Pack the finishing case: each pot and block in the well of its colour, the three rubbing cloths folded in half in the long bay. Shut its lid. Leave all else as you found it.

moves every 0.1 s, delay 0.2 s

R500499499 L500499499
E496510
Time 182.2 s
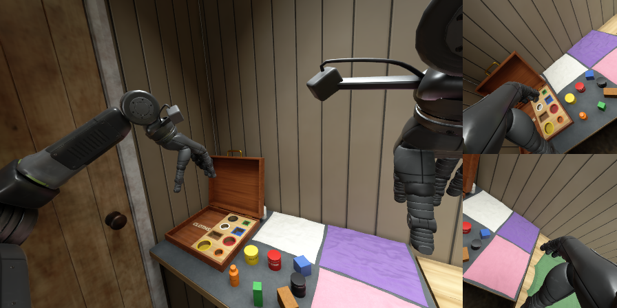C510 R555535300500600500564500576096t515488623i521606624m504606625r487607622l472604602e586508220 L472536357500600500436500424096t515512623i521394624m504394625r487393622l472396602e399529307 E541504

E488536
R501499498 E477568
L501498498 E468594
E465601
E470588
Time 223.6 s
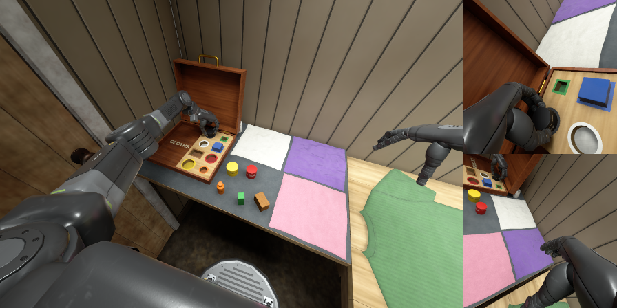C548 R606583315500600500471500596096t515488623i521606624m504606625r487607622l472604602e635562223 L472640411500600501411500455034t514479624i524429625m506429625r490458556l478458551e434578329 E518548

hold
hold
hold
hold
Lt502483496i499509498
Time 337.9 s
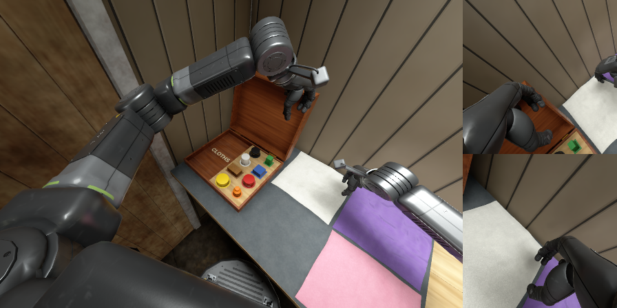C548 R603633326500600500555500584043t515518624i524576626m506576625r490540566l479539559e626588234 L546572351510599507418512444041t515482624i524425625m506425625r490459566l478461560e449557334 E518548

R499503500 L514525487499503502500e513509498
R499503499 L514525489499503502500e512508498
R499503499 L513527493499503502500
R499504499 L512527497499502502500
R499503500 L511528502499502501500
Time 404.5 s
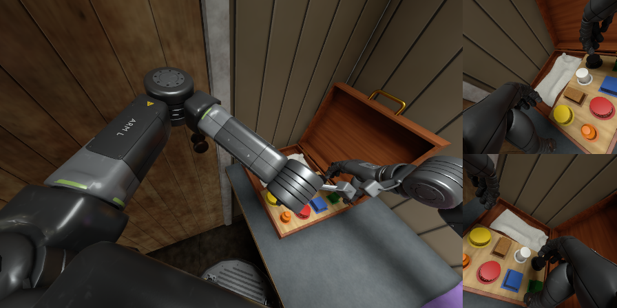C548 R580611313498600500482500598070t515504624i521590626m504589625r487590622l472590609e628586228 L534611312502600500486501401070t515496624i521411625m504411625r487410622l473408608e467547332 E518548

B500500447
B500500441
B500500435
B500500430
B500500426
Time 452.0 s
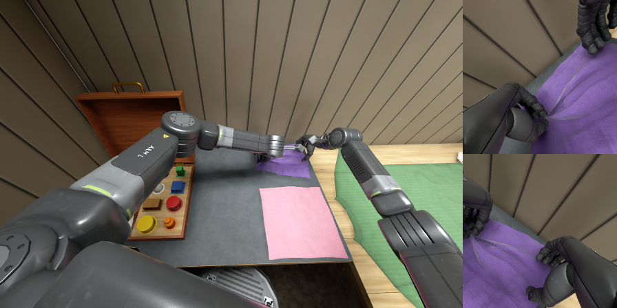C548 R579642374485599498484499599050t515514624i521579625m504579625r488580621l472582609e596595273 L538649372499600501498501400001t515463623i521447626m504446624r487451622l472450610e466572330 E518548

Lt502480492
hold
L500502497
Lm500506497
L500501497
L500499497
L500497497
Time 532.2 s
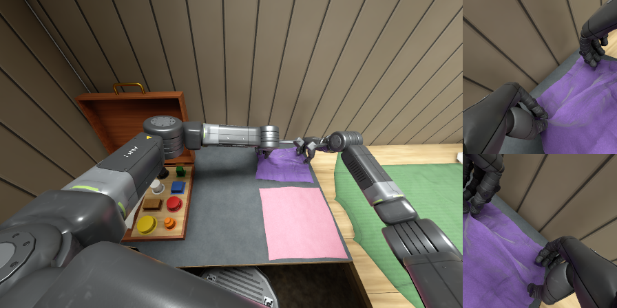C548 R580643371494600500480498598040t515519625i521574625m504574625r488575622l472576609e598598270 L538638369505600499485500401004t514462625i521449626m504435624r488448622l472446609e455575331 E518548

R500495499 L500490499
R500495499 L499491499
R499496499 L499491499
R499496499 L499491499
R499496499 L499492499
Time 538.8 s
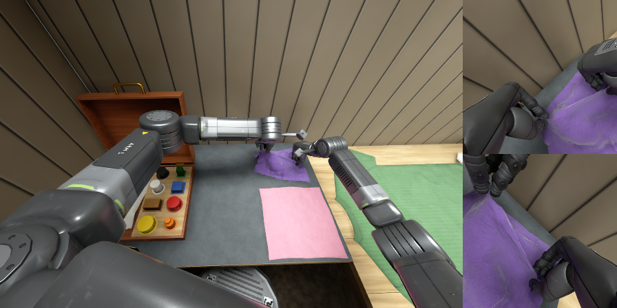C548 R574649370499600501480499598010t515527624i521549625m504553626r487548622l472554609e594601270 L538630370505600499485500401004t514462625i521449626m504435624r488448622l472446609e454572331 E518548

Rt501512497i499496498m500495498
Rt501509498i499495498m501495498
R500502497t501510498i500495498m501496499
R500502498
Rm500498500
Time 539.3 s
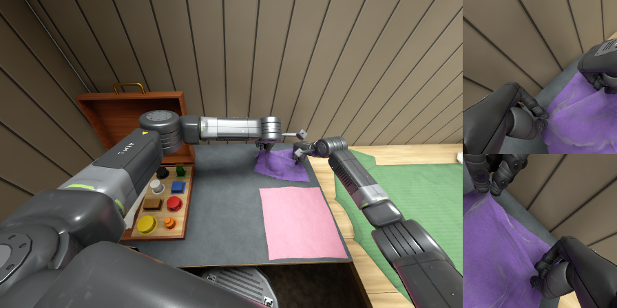C548 R574650370499600500480499598001t515533624i521547624m504549624r487547622l472548609e594601270 L538630370505600499485500401004t514462625i521449626m504435624r488448622l472446609e454572332 E518548

Rt501510498i499494498
Rm500498499
Rm500498499
Rt501510497m500497499
hold
R499501499
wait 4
Rt501516495i498490496m500496499 L499499499
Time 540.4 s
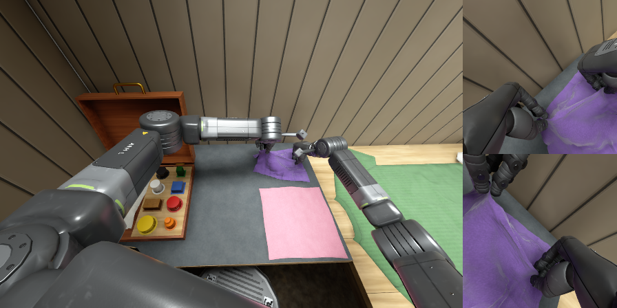C548 R574650370499600500480500598000t516534624i522548625m504547625r487547622l472548609e594601270 L538630370505600499485500401004t514462625i521449626m504435624r488448622l472446609e454572332 E518548

Rt502522492i498487494m500495497
Rt502523491i498486494
Rm501495497
hold
R501500499
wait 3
R501499499
R501497499
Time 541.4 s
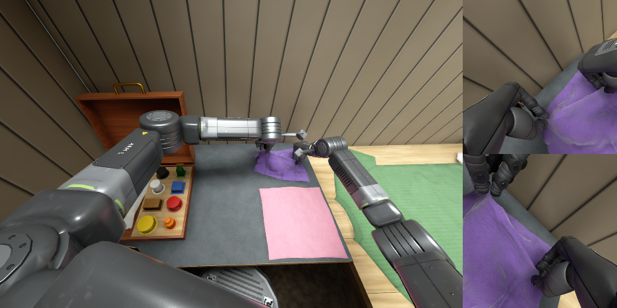C548 R574650370499600500480500598000t514535624i518549625m504546625r487547622l472548609e594601270 L538630370505600499485500401004t514462625i521449626m504435624r488448622l472446609e454572332 E518548

R502494499500500501500
R503492500
R503490500499500501500
R502489499499500502500
R502490499
R503491500500500501500
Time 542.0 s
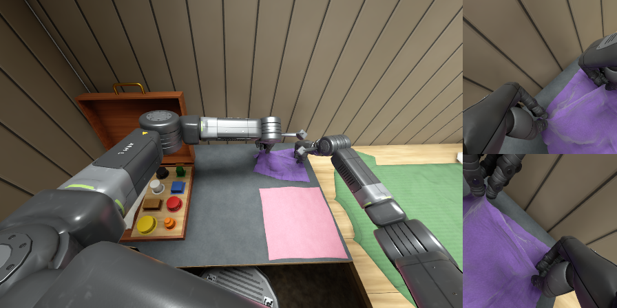C548 R575648370498600500480500598000t514535624i518549625m504546625r487547622l472548609e595600270 L538630370505600499485500401004t514462625i521449626m504435624r488448622l472446609e454572331 E518548

R502490500500500502500
R502490499
R502490499500500501500
R502490500499500502500
R502490500
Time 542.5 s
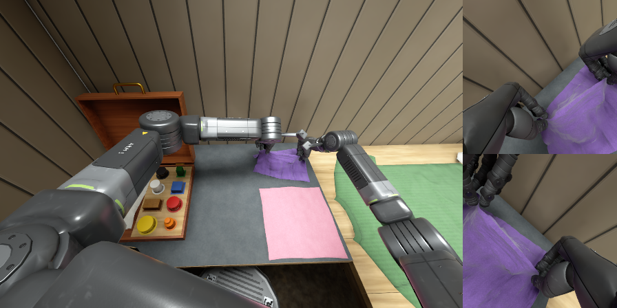C548 R576642370494600499480500598000t514535624i518549625m504546625r487547622l472548609e597598270 L538630370505600499485500401004t514462625i521449626m504435624r488448622l472446609e454572331 E518548

R501491499500500501500
R500494499500500501500
R500496499
hold
hold
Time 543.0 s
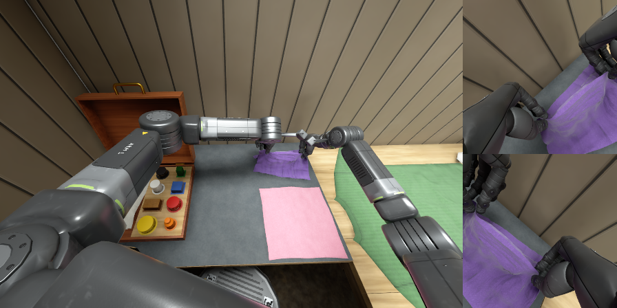C548 R577638370492600498480500598000t514535624i518549625m504546625r487547622l472548609e598597271 L538630370505600499485500401004t514462625i521449626m504435624r488448622l472446609e454572331 E518548

hold
R500496499 L499498499
R500492499 L500496499
R500486499 L500493499
R501482499 L499491499e501493502
R501478499500500501500 L499489499
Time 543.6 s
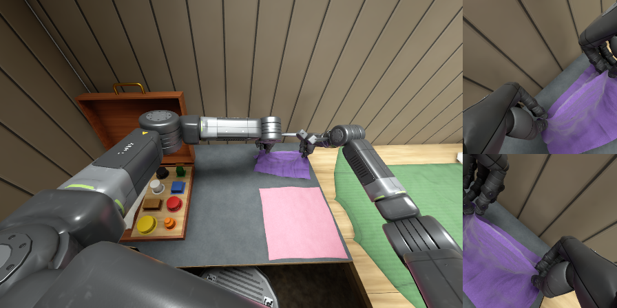C548 R577637370492600498480500598000t514535624i518549625m504546625r487547622l472548609e598596271 L538630370505600499485500401004t514462625i521449626m504435624r488448622l472446609e454572331 E518548

R500477499 L499486498
R500477498 L499484498
R500477498 L499483498
R500478498 L499482498
R499479497500499500500 L499481497
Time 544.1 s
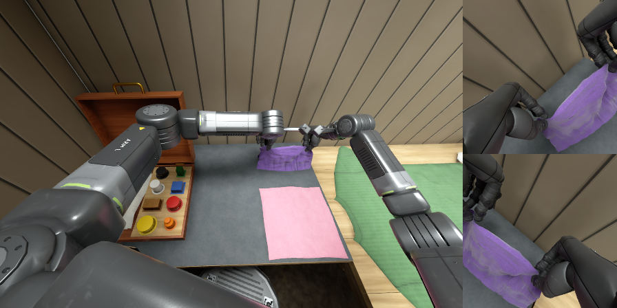C548 R578626370491600498480500598000t514535624i518549625m504546625r487547622l472548609e600593272 L538624369505600499485500401004t514462625i521449626m504435624r488448622l472446609e453568332 E518548

R499480496 L499481496
R500482495 L499483495
R499484494 L499484493500499500500
R499486492500499500500 L499486490e501491501
R498489489500498500500 L499489486500498500500
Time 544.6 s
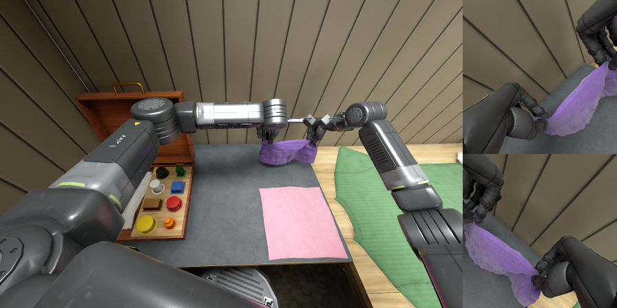C548 R578616369491600498479500598000t514535624i518549625m504546625r487547622l472548609e602589273 L538615368505600499485500401004t514462625i521449626m504435624r488448622l472446609e453564333 E518548

R498491487500497500500 L498491484500498500500
R498493485500497500500 L498493482500498500500
R498494484500497500500 L498494481500497500500
R497495484500497500500 L498495479500497500500
R497495484500497501500 L499495478500497500500
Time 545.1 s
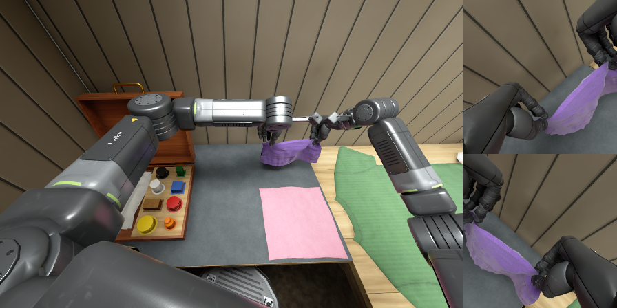C548 R577611363491600498476500597000t514535624i518549625m504546625r487547622l472548609e605589270 L537610361505600499488500401004t514462625i521449626m504435624r488448622l472446609e452561333 E518548

R497495483500497501500 L498496479499497500500
R498496483499497500500 L498496479499497500500e504497500
R497495483499497500500 L498495479500497501500
R497495483500497500500e509499490 L498495479500497501500
R497495483500497500500 L498496479500497500500
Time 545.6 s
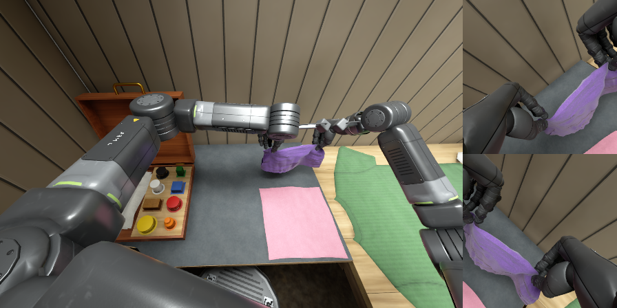C548 R576609355491600497470500596000t514535624i518549625m504546625r487547622l472548609e609591264 L537608350505600499494499400004t514462625i521449626m504435624r488448622l472446609e454561333 E518548

R497496483500497500500 L498496479500497500500
R497496483500497500500 L497495479500497500500
R497495484500497500500 L497495479500497500500
R497495484500497500500 L498496479500497500500e507491500
R497495483500497500500 L498496479499497500500e508484500
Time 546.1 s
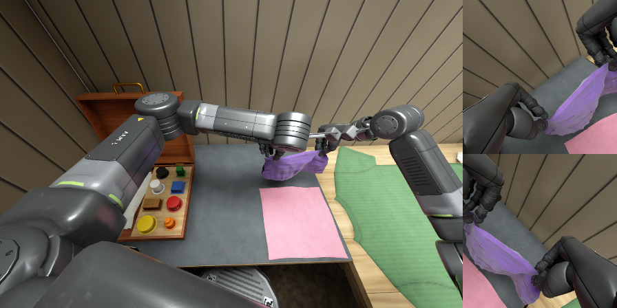C548 R575607346491600497465500594000t514535624i518549625m504546625r487547622l472548609e613591259 L536605339505600500500500400004t514462625i521449626m504435624r488448622l472446609e457561333 E518548

R497495483499496500500 L498495479500497500500e508481500
R497495483499497500500 L497495479500497500500e509481499
R497495483500497500500 L498495479500497500500e511481498
R497495483500497500500 L498495479500497500500e511482498
R497495484500497500500 L497496479499497501500e512482497
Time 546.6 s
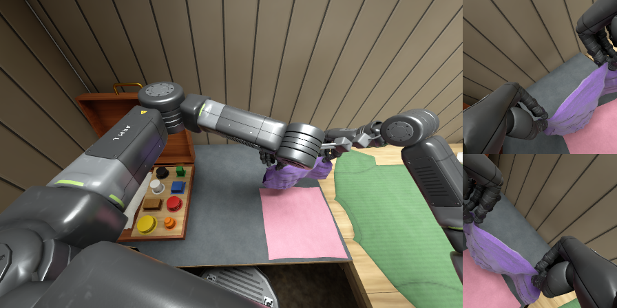C548 R574605338491600496460500592000t514535624i518549625m504546625r487547622l472548609e616591254 L535604328505600500506500400004t514462625i521449626m504435624r488448622l472446609e462554333 E518548

R496496483500497500500 L497496479499497501500e512479496
R497494484500497500500e503497492 L498494479500497500500e513478495
R497496484500497500500e505498490 L498495480500497500500e513480494
R497497486500497500500 L497497482e510484495
R497496489500498500500 L497496486500498500500e509488495
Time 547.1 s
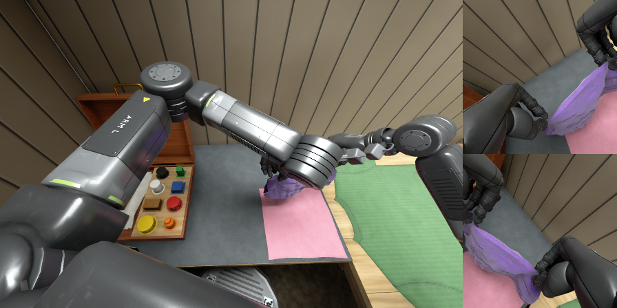C548 R573603329491600496455500589000t514535624i518549625m504546625r487547622l472548609e619591248 L535602318505600500511500401004t514462625i521449626m504435624r488448622l472446609e468543331 E518548

R498497492 L498498491e507491496
R498498495499499500500 L498499494e504491497
Le502493498
hold
hold
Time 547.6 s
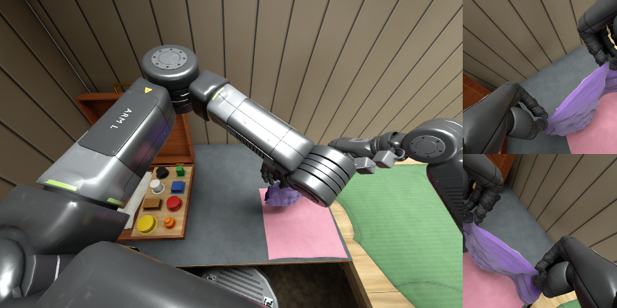C548 R573602324491600495452500588000t514535624i518549625m504546625r487547622l472548609e621590245 L534601311505600500515500401004t514462625i521449626m504435624r488448622l472446609e472536329 E518548

L499499499
hold
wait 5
B500500501
B500500506
B500500514
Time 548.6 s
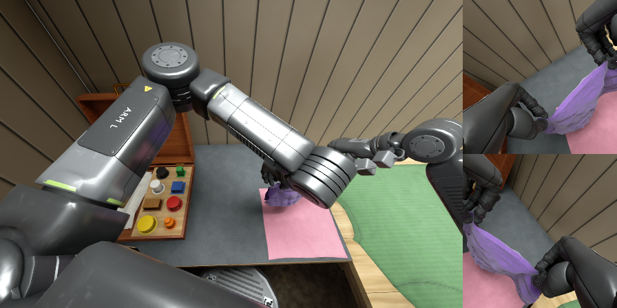C548 R572602324491599495452500588000t514535624i518549625m504546625r487547622l472548609e621590245 L534601311504600500514500401004t514462625i521449626m504435624r488448622l472446609e473536329 E518548

B500500523
B500500531
B500500538
B500500545
B500500552
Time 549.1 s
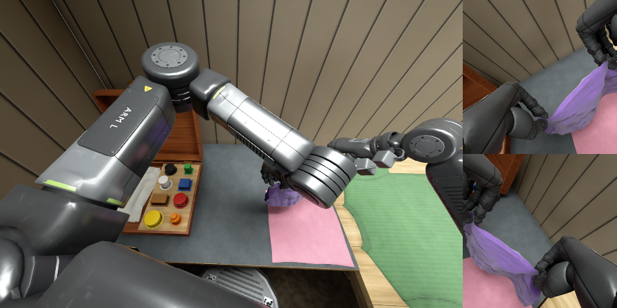C548 R572602324491599495452500588000t514535624i518549625m504546625r487547622l472548609e621590245 L534601311504600500514500401004t514462625i521449626m504435624r488448622l472446609e472536329 E518548

B500499557
B500499562
B500500568
B501500572
B501500577
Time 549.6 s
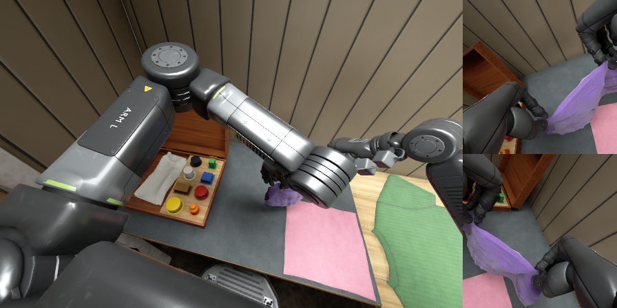C548 R572602324491599495452500588000t514535624i518549625m504546625r487547622l472548609e621590245 L534601311504600500514500401004t514462625i521449626m504435624r488448622l472446609e472536329 E518548

B500500579
B500500580
B500499582
R499499499501500500500 B500499583
B500500584
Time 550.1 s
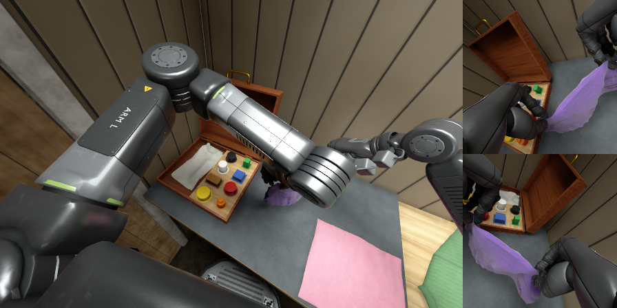C548 R572602324491599495452500588000t514535624i518549625m504546625r487547622l472548609e621590242 L534601311504600500514500401004t514462625i521449626m504435624r488448622l472446609e475536329 E518548

R499499499 B501500581
B500500580
B500500578
B500500574
B500499569
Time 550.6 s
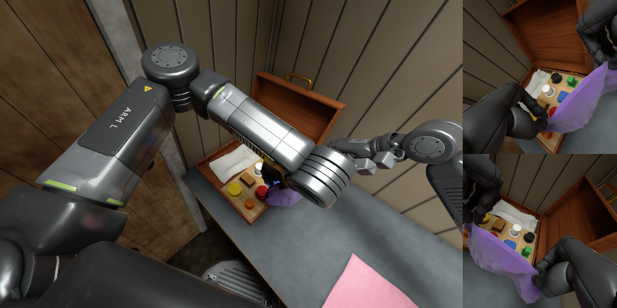C548 R572602324491600495452500588000t514535624i518549625m504546625r487547622l472548609e621590241 L534601311504600500514499401004t514462625i521449626m504435624r488448622l472446609e475536329 E518548

B500499565
B500500560
B500500555
B500500548
B501500541
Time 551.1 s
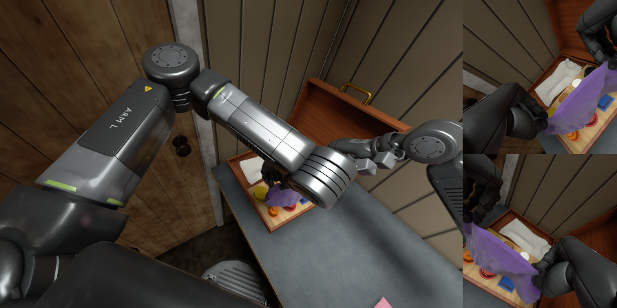C548 R572602324491600496452500588000t514535624i518549625m504546625r487547622l472548609e621590242 L534601311504600500514500401004t514462625i521449626m504435624r488448622l472446609e474536329 E518548

B501500533
B500500526
B500500519
B500500511
hold
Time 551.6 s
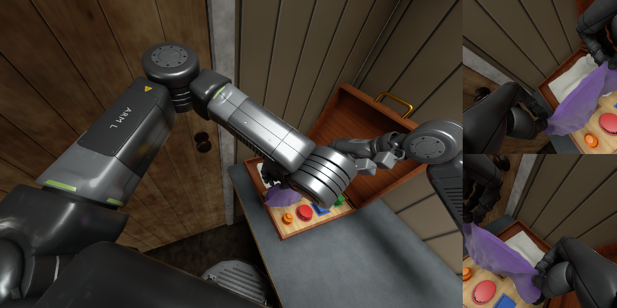C548 R573602324491600495452500588000t514535624i518549625m504546625r487547622l472548609e621590244 L534601311504600500514500401004t514462625i521449626m504435624r488448622l472446609e473536328 E518548

hold
hold
hold
hold
hold
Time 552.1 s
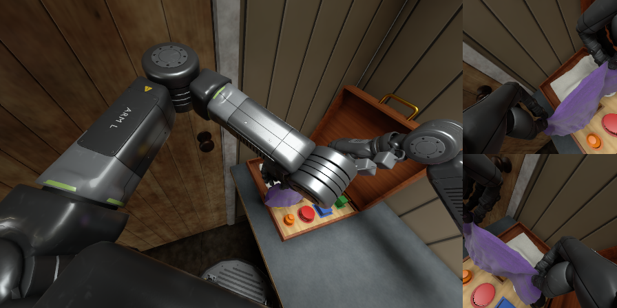C548 R573602324491600496452500588000t514535624i518549625m504546625r487547622l472548609e621590245 L534601311504600500514500401004t514462625i521449626m504435624r488448622l472446609e473536329 E518548

hold
hold
hold
hold
hold
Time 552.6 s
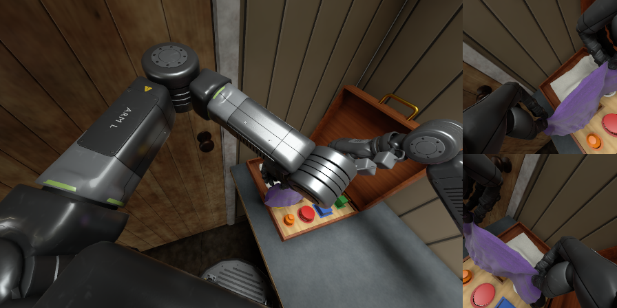C548 R573602324491600496452500588000t514535624i518549625m504546625r487547622l472548609e621590245 L534601311504600500514500401004t514462625i521449626m504435624r488448622l472446609e473536329 E518548

hold
hold
hold
hold
R500499502 L500499502
R502499505 L502499505
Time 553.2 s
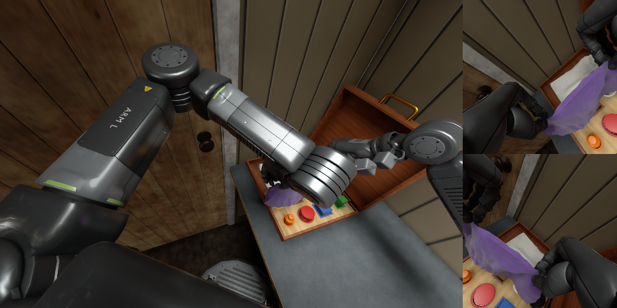C548 R573602324491600496452500588000t514535624i518549625m504546625r487547622l472548609e621590245 L534601311504600500514500401004t514462625i521449626m504435624r488448622l472446609e473536329 E518548

R504499509 L504499510
R505499512 L505500513
R507499515500501500500 L506500515500501500500
R507499515 L507499516
R507499515 L507499515
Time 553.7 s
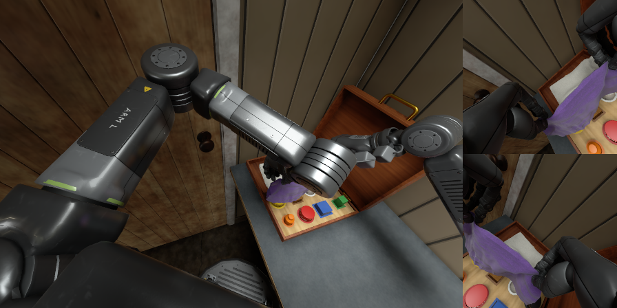C548 R575603328491599495452500588000t514535624i518549625m504546625r487547622l472548609e620590247 L537601316504600500514500401004t514462625i521449626m504435624r488448622l472446609e472536329 E518548

R507500515 L506500515
R507500515 L506501516
R506501514501501499500 L506502516500501499500
R505504514 L505504515
R504506514 L503506514
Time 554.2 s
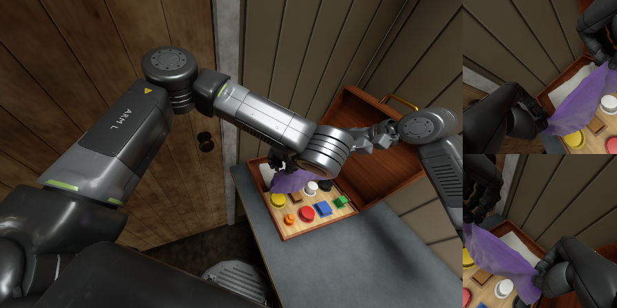C548 R579603337491599496453500588000t514535624i518549625m504546625r487547622l472548609e618589252 L541602325504600500513499401004t514462625i521449626m504435624r488448622l472446609e471537329 E518548

R502508513500500500500 L502508513e501502500
R501511512 L501511512
R500513511 L500512511
R499513510 L498513510
R498512508 L498512509
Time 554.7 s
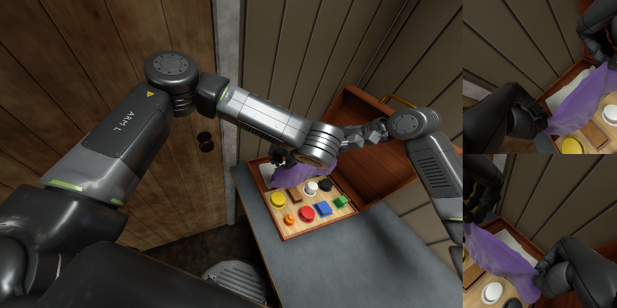C548 R581608344491600496453500588000t514535624i518549625m504546625r487547622l472548609e616590256 L543607332505600500513499401004t514462625i521449626m504435624r488448622l472446609e471539330 E518548

R498511507 L498511507
R499508505 L498508504
R499504503 L499504503
L499501501
hold
